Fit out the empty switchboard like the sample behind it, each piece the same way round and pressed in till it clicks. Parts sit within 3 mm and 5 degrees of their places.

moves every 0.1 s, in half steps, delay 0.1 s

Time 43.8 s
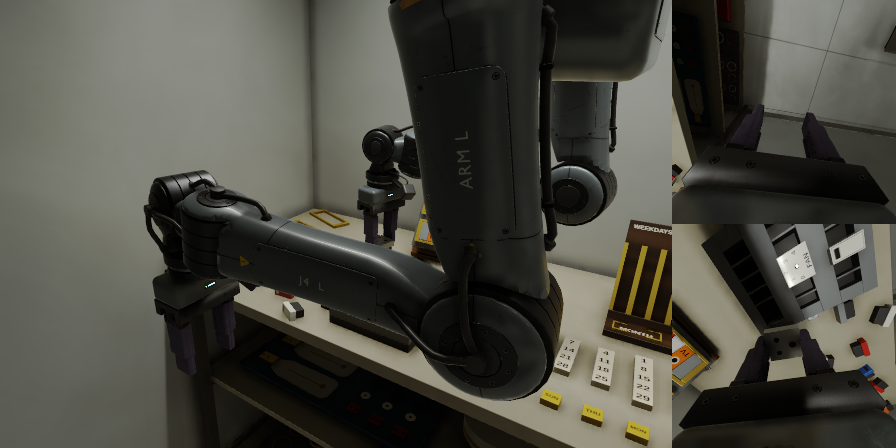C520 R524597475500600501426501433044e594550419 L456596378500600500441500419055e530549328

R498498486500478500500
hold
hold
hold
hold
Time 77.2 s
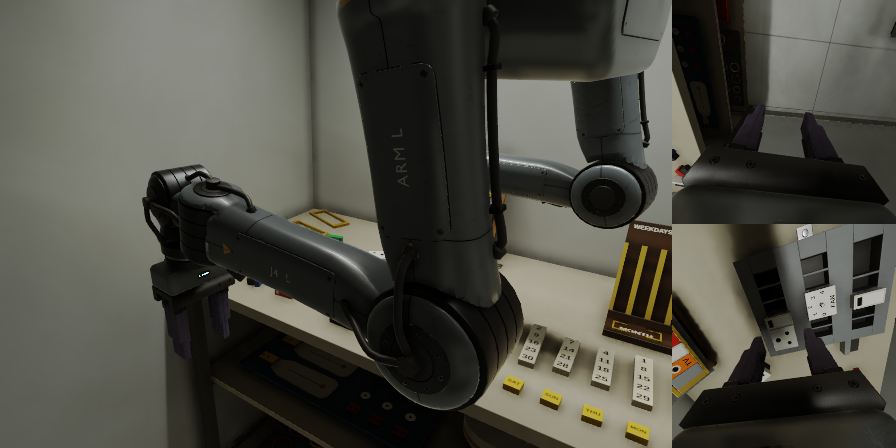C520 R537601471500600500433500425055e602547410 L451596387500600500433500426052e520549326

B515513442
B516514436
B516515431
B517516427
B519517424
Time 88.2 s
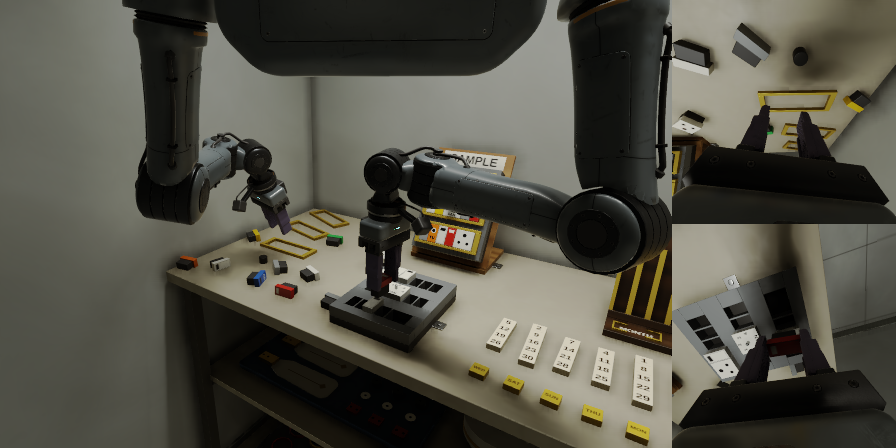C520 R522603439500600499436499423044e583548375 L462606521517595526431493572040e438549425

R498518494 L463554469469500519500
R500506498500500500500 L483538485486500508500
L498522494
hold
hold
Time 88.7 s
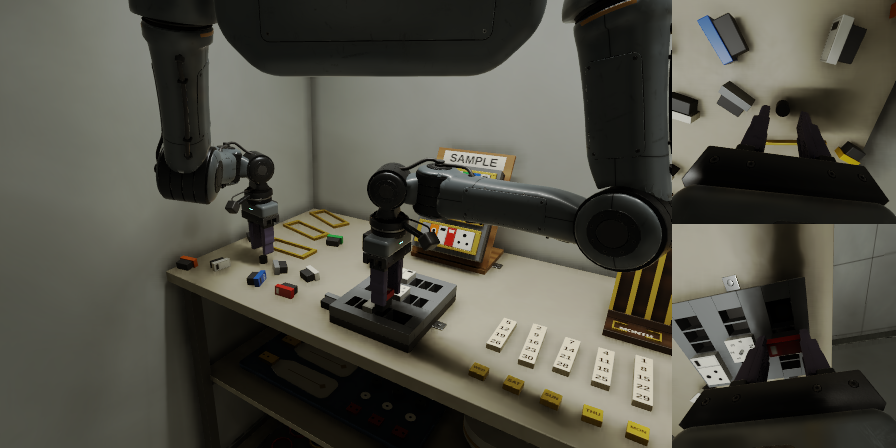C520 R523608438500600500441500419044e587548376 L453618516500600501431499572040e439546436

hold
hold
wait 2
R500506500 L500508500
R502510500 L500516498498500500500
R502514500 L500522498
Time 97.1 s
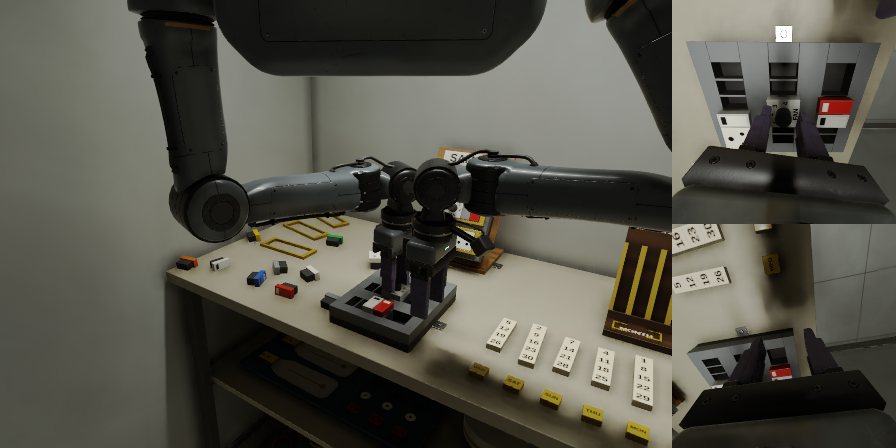C520 R539602418500600500441500420055e605538362 L530611455500600500428500431036e453551409

L496470508500502502500
L493458520500508502500
L484462547502518500518
L471480575502528500500
L461498599500536502500
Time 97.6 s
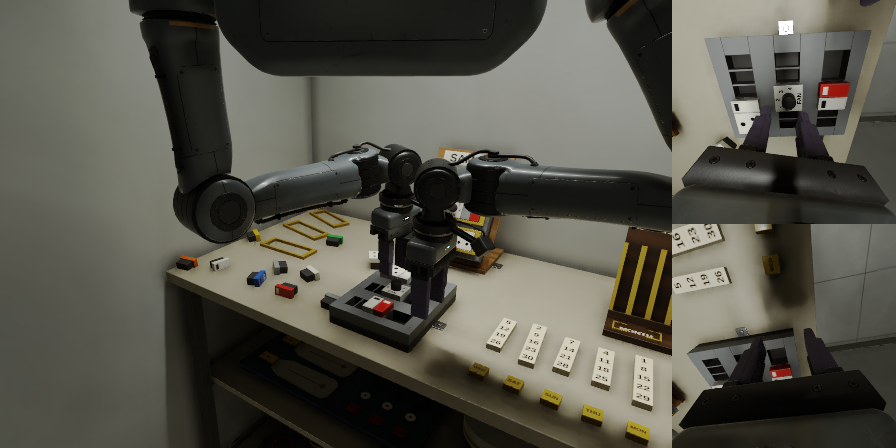C520 R539602418500600500441500420055e605538362 L529603460500600501423500436036e456551408

L458508614500542502500
L456510618502546500500
L454510618502546500500
L454512618502544502500
L454512618504544502500
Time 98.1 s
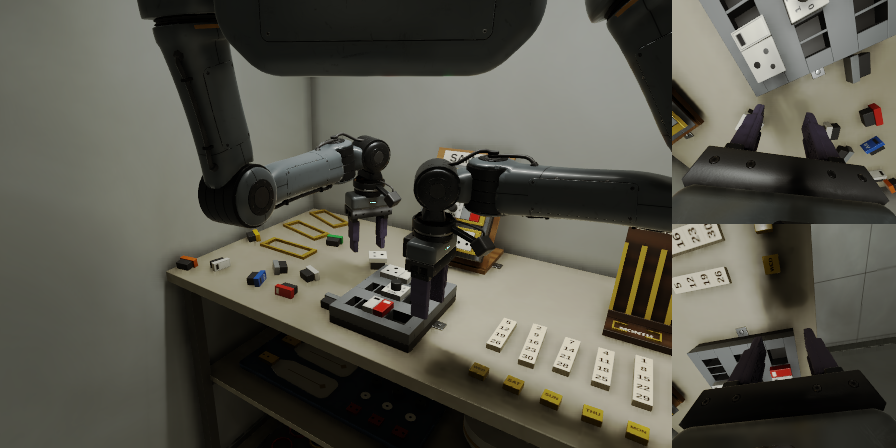C520 R539602418500600500441500420055e605538362 L517604490500600501404500472054e463550421

L454510618504544500500e495474598
L452510618502544500500
L454510616502544500500
L458512612502542500500
L463520595502536500500
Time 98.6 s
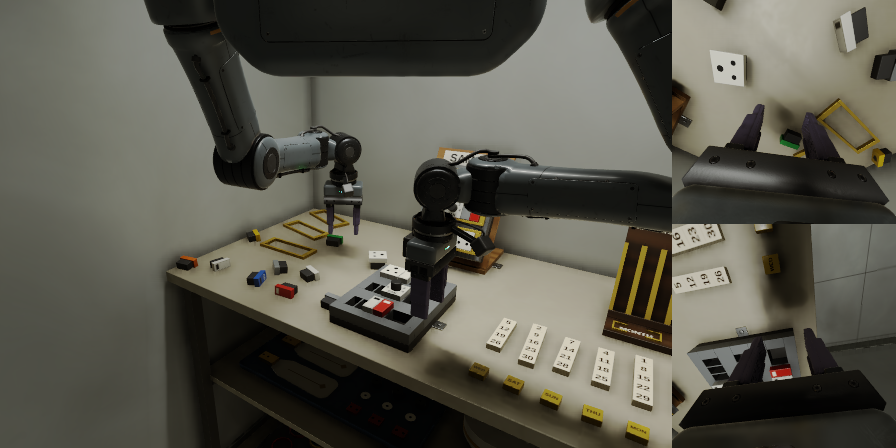C520 R539602418500600500441500420055e605538362 L504607523500600503401500515054e461541449

L473530573502528500500
L481536543502516500500
L491532516500506500500
L498522502
L502510500
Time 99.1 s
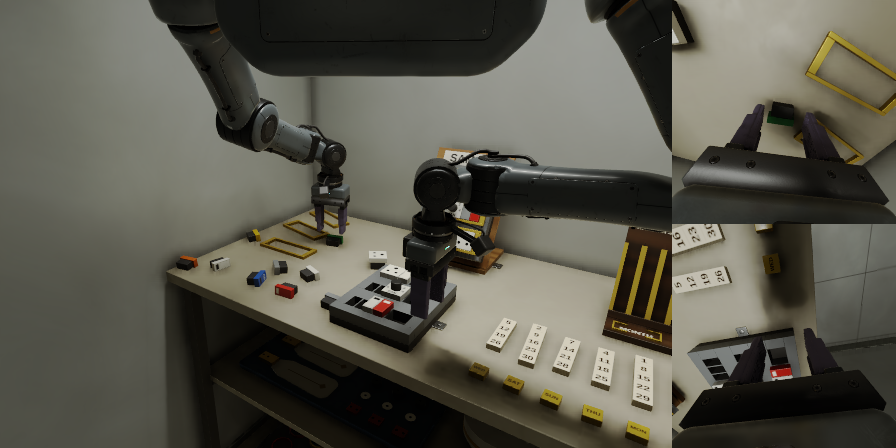C520 R539602418500600500441500420055e605538362 L497615541501600504407500536054e459528467

hold
L500500498
hold
hold
hold
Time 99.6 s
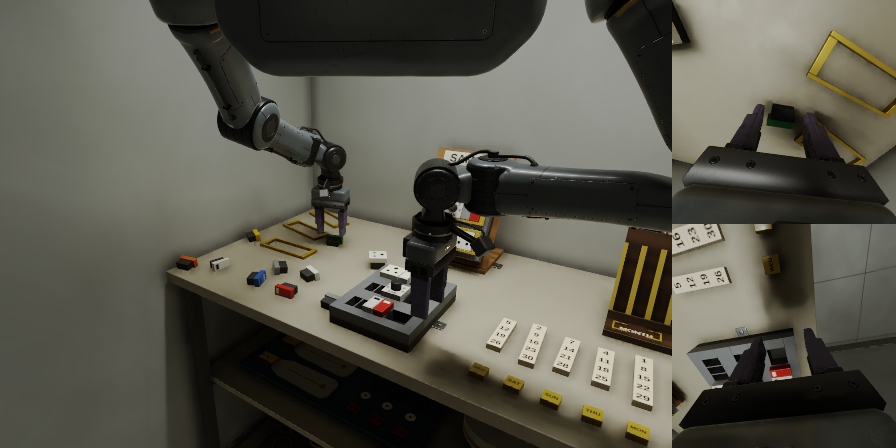C520 R539602418500600500441500420055e605538362 L498616541501600504407500536054e460528467

hold
L502510500
L502520500
L502530500502502498500
L502534502
L500528500
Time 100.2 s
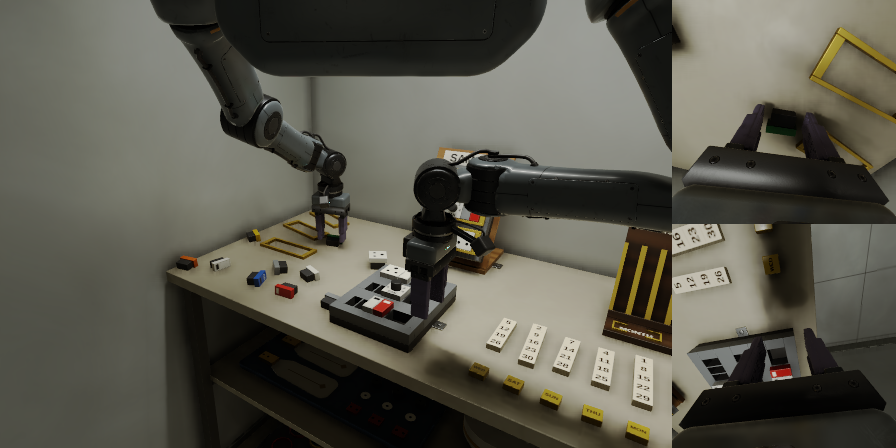C520 R539602418500600500441500420055e605538362 L498621540502600504407500537054e461527468

L502518502500500500460
L500508502500500500460
L498502500500500500460
L498500498
L500500498500500500460
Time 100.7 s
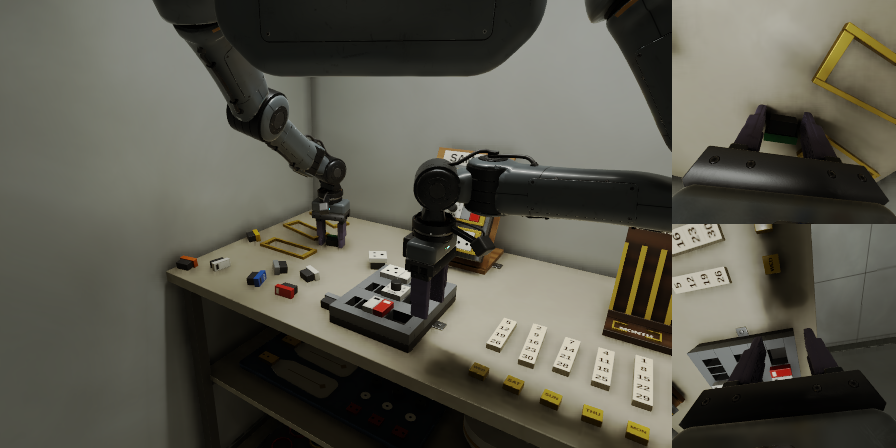C520 R539602418500600500441500420055e605538362 L498625541502600504407500537042e464525470

L500500500500500500464
R498500504500500500505 L500498500
R493496520504496500500 L500488502
R485492543508492502500 L500476500
R473486577516488503500 L502458498504504500500
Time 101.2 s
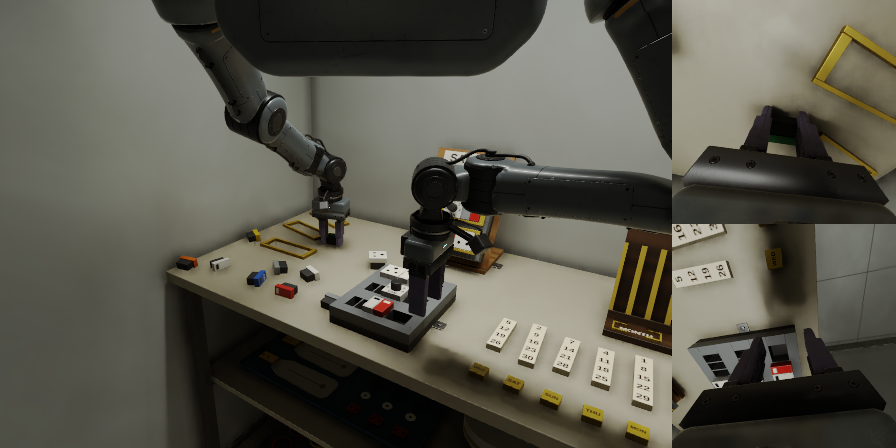C520 R538601421500600502442502418060e604538363 L498623540502600504407500537035e463526469

R462480603522484505500 L502446492508510500500
R458476618522480507500 L501452482520526497500e434544452
R456476618522478507500 L507464466532542493500e408546439
R452476616524478509500 L510480446542556487500e381540426
R454474622524478509500 L522486437547568480500e361522423
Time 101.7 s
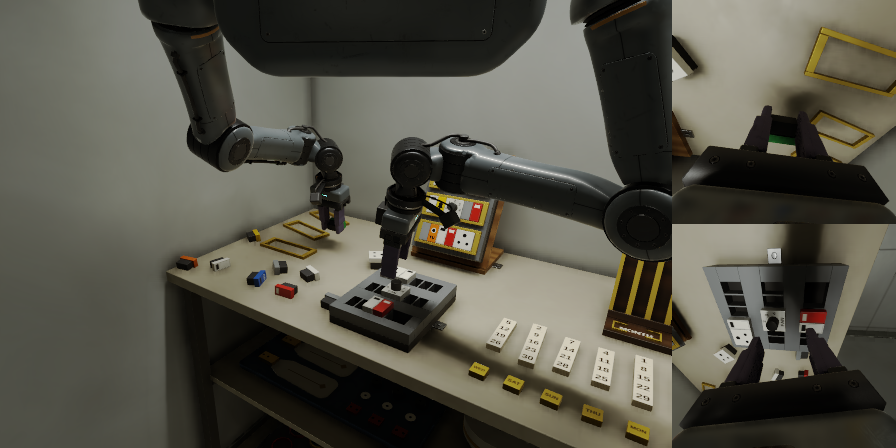C520 R527596451492597521457516411060e598546381 L499611535509597523418494558035e447536458

R454474626524478509500 L530486429547578470500e361502429
R450474624524476511500 L529484423545582462500
R456480616520478511500 L529482419543586456500
R461492599516482509500 L529480415536588453500
R470504567512486508500 L525478413528586449500
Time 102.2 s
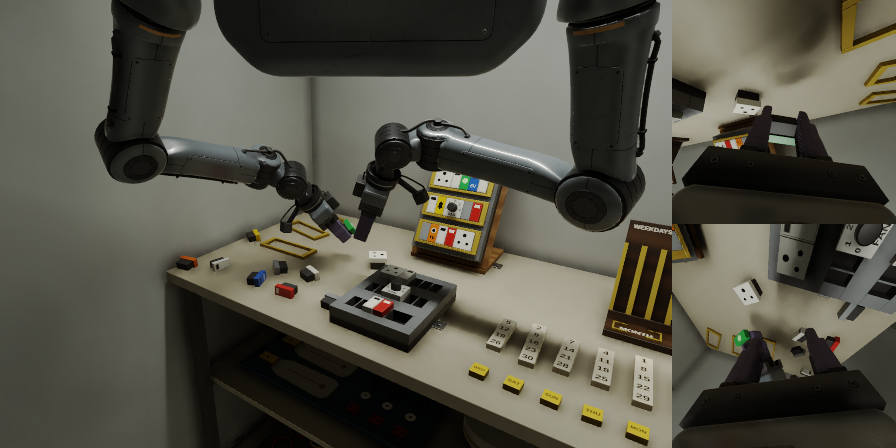C520 R514590484477590538474532409060e596547409 L506607514561572534474478594035e414536440

R485512537 L521480415520582449500
R496512514 L516482429513566458500
L508486454507546470500
L503492476503526484500
L500498492502510494500
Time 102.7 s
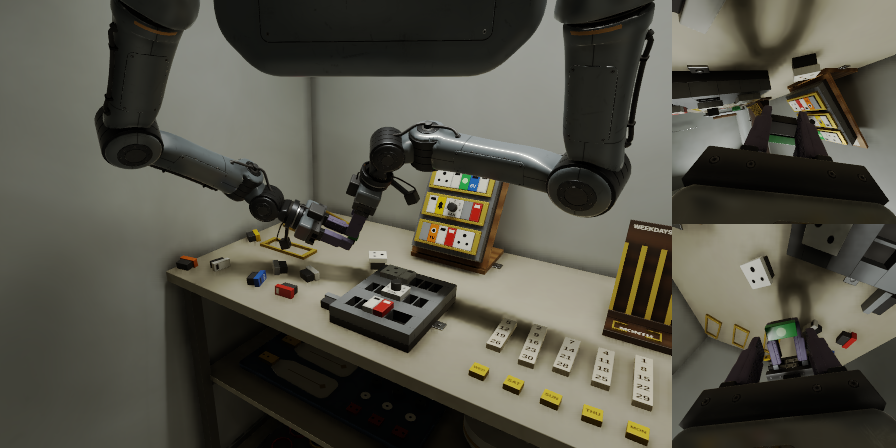C520 R511591492473587541477535409060e597545418 L511602496592540495521465591035e411531447

hold
hold
R500500500
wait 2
R498506502
R496514504502498502500
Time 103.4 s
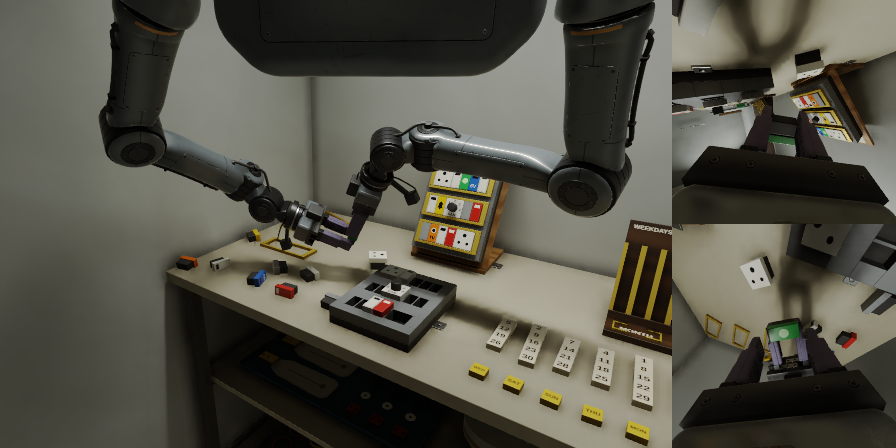C520 R511591492473587541477535409060e597545418 L510602496592539493522464591035e412531448

R494518506
R496520508
R494516508
R496510506500500500460
R498506502500500500460
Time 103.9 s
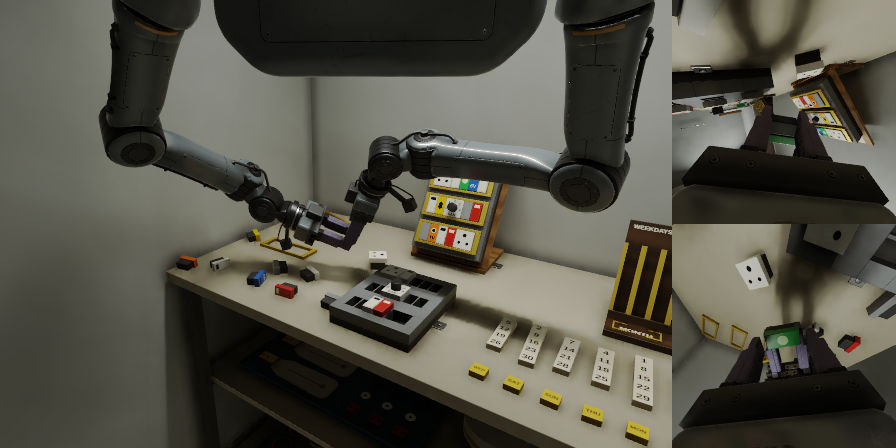C520 R509596493472587541478536409060e598544421 L510602496592539493522464591035e412531448

R500502500500500500460
hold
R500498500500500500460
R500500500500500500490
R500500498500500500490 L500500500500500500517
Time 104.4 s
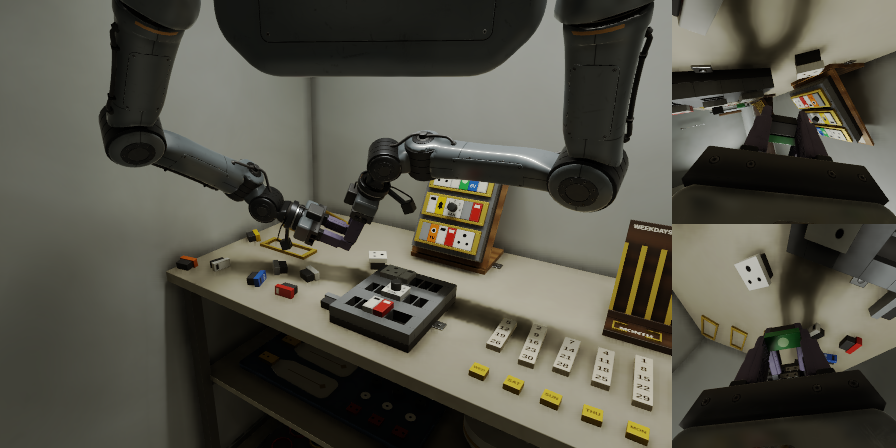C520 R509597494472587541478536409044e598544421 L511602496592538493522464591035e412531448

R500500498500500500490
hold
hold
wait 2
L500498500
L490496500
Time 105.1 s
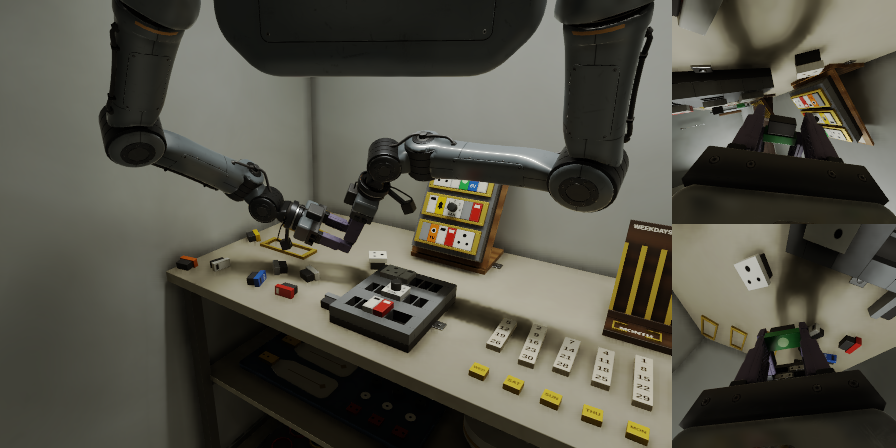C520 R509597493472587541478536409044e598544421 L510602496592539493522464591052e412531448

R500498500 L474492501
R504494498500506500500 L452484504498500504500
R510490492498516500500 L432482502498498510503
R521490485494540498500 L410496497497490530500
R531494481492564496500 L394514490494484552500
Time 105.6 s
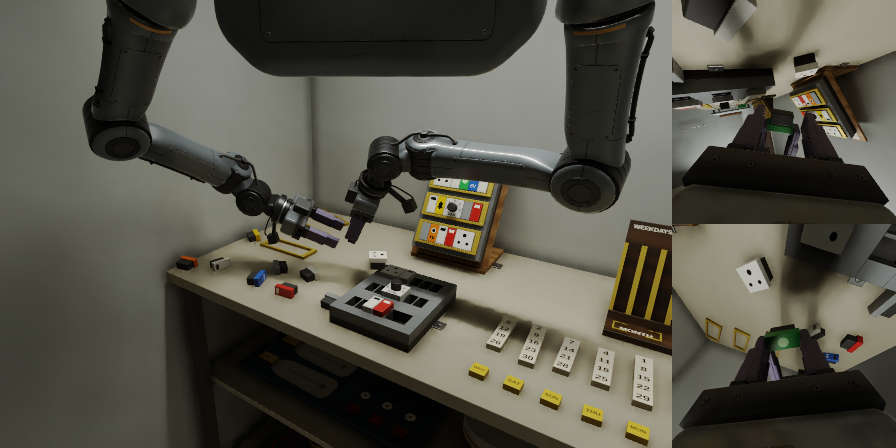C520 R511595493474587542472535411044e598544419 L501599497591542493523465591052e405527446

R535500479488584496500 L379526484493482572500
R541504479486596498500 L369534483493482586500
R541508477486600502500 L365536481493486590500
R541508473486602504500 L369536479493492588500
R539508473486600506500 L397540484496496570500
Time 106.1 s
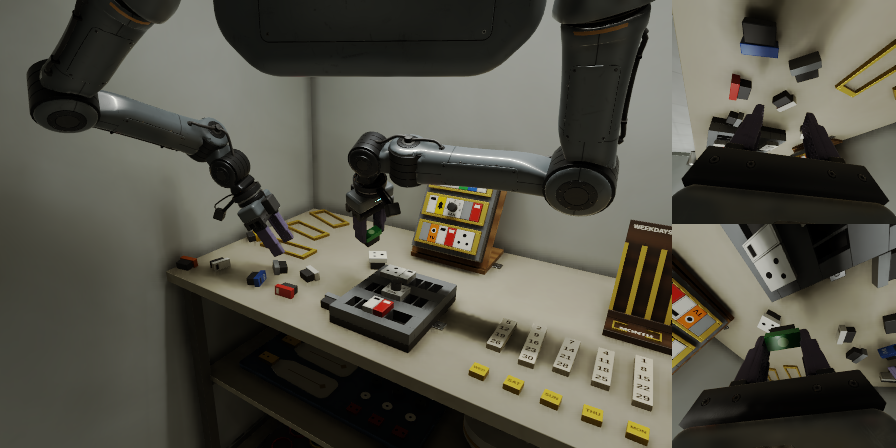C520 R521596487508592538415526454044e594545420 L466606492543590500524488596055e389514442

R535508471488600508500 L430542490498498548500
R535508469490600510500 L462538491497500526500
R533506471492598512500 L488528496498500510500
R529508473494598512500 L500516498
R527508473498598512500
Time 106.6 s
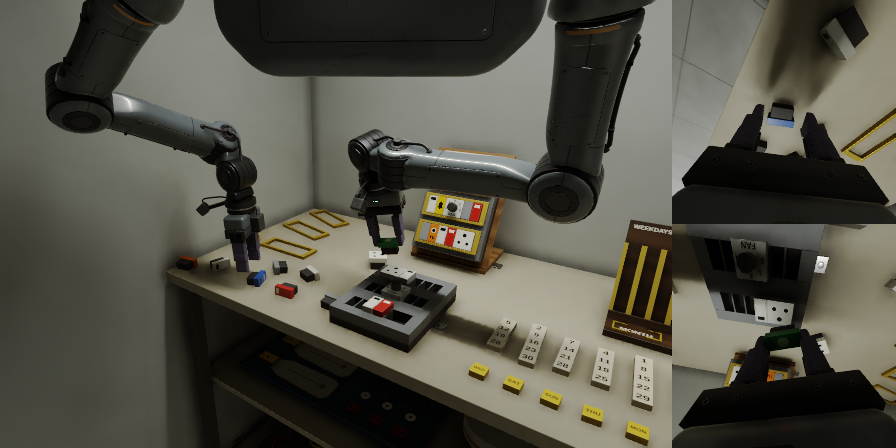C520 R531598478523597509411517543044e588547417 L449616489505600499524500597055e394516447

R527508475500598514500
R529508475502596514500
R527506477506596512500
R525506479508598512500
R525508481510596510500
